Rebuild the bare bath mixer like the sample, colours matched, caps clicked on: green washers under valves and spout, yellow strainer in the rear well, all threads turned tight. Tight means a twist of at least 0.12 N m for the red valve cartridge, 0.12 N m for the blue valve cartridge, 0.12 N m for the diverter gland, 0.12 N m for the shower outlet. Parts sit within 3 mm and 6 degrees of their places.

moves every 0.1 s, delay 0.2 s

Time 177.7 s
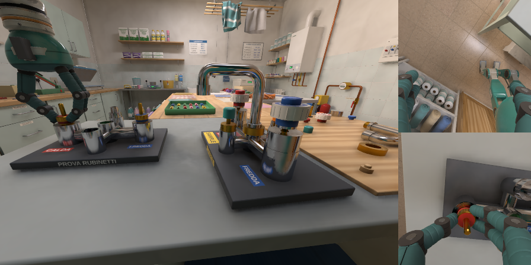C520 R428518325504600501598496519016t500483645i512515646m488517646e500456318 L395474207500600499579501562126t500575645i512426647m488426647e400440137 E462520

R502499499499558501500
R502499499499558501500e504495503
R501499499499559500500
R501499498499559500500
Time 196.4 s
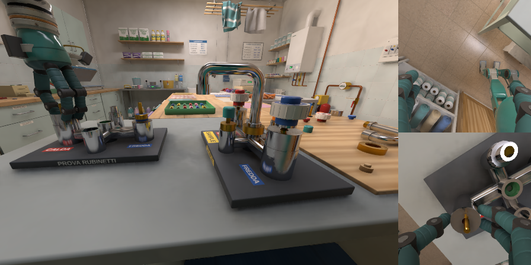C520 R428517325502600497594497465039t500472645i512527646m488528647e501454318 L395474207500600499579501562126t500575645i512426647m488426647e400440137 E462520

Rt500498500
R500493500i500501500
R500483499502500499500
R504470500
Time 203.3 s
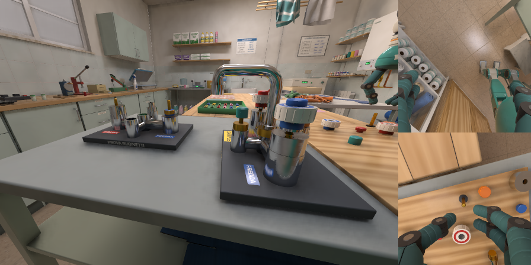C520 R642515360503600499592496461024t500479645i512520646m488520647e625452288 L395474207500600499579501562126t500575645i512426647m488426647e400440137 E462520

Ri500496500m500497500
R501501500t500506498i500496499m500496498
R500506500t500502500i500499500m500498500
R500511500t500507498i500496499m500494499
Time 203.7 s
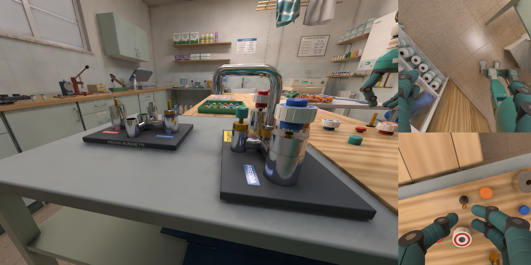C520 R642516360503600499592497461018t500482645i512517646m488517647e625452288 L395474207500600499579501562126t500575645i512426647m488426647e400440137 E462520

R500515500t500501500i500499500m500499500
R500516500t500497501i500500501m500502501
R500513500e501506500
R500509500i500501501
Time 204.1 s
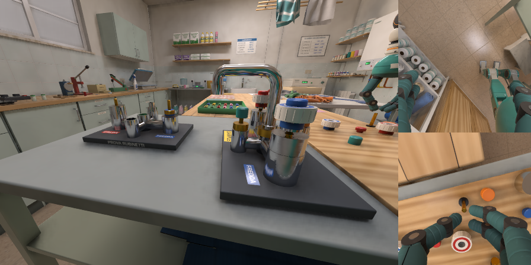C520 R643521360503600499592496461008t500488644i512514646m488512646e625452289 L395474207500600499579501562126t500575645i512426647m488426647e400440137 E462520

R500505500m500501500
hold
hold
Rt500504500i500495500m500496500
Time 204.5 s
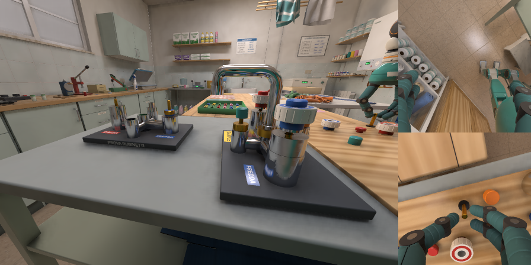C520 R642525360503600499592497461015t500484645i512515647m488515647e625454289 L395474207500600499579501562126t500575645i512426647m488426647e400440137 E462520

Rm500495500
Rt500505500i500494500m500495500
Rt500505500i500494500m500495500
Rt500505500i500494500m500495500
Rt500502500i500494499m500495500
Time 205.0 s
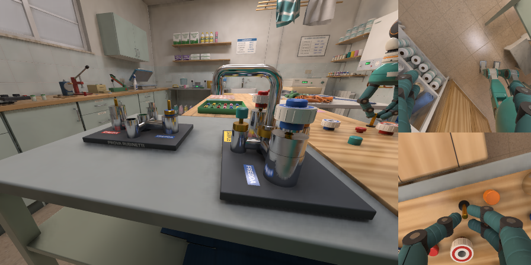C520 R642525360503600499592497461007t500487645i512511647m488511647e625454289 L395474207500600499579501562126t500575645i512426647m488426647e400440137 E462520

Ri500497498m500499499
Rt500504498i500495498m500498499
Rt500508496i500494497m500496498
Rt500509496i500492497m500496498
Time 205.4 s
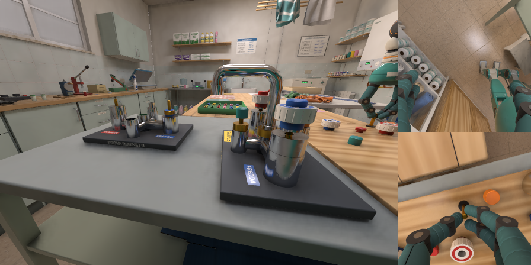C520 R642525360503600499592497461001t500489646i512508647m488506647e625454289 L395474207500600499579501562126t500575645i512426647m488426647e400440137 E462520

R500499500m500496498
R500493500i500491496
R498486499
R489479498i500490496
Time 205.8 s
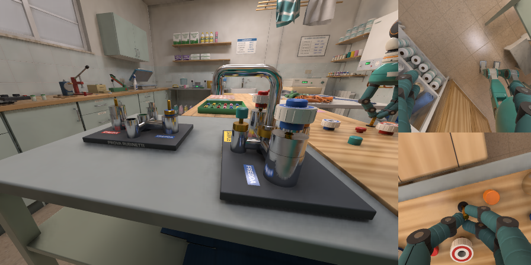C520 R642525360503600499592497461000t500492645i512508647m488503645e625454289 L395474207500600499579501562126t500575645i512426647m488426647e400440137 E462520

R477475496
R460476494
R446480492e504499488
R439484490e502500493
